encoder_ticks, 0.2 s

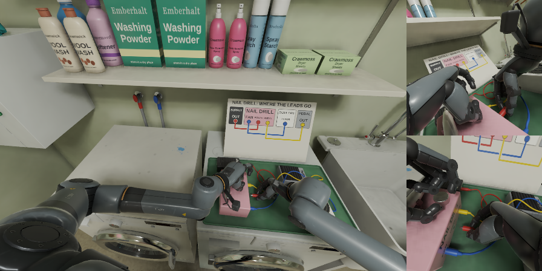R joints 27 61 -57 122 40 -52 78, 486 -98 35, -23 42 -88, 97 1 -25, 0, tips 22 40 124, 25 63 123, 6 44 75, -13 41 67. L joints 28 48 -70 117 -28 -42 104, 504 -27 101, 35 -46 -81, -86 17 -47, 15, tips 17 -25 107, 26 -68 109, 6 -44 75, -13 -41 66. Torso joints 715. Base. Camera 130 26 628, 71 23 -66, 31 -95 0
2354,2742,1402,3435,2508,1454,2937,0,22,40,124,25,63,123,6,44,75,-13,41,67,2368,2597,1249,3378,1730,1568,3226,15,17,-25,107,26,-68,109,6,-44,75,-13,-41,66,715,0,0,2048

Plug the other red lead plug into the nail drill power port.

2352,2723,1394,3427,2486,1442,2953,0,25,57,117,24,50,119,6,44,74,-13,40,66,2355,2585,1250,3357,1710,1581,3234,14,17,-25,107,26,-68,109,6,-44,74,-13,-41,67,715,0,0,2048
